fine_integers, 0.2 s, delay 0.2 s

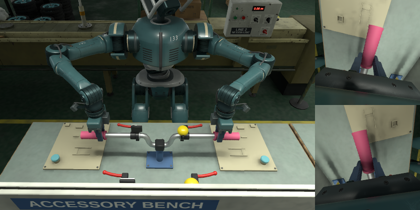R 510 -244 973, 0 0 -100, -100 0 0, 31. L 512 236 972, 0 1 -100, 100 0 0, 31. Base. Camera 1116 -10 1654, -76 0 -65, 0 100 0
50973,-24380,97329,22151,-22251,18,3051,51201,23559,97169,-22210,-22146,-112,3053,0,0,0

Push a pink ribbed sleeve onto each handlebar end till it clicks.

51019,-19950,97316,22160,-22253,9,0,51200,19114,97210,-22224,-22158,-92,0,-2,-13,-4
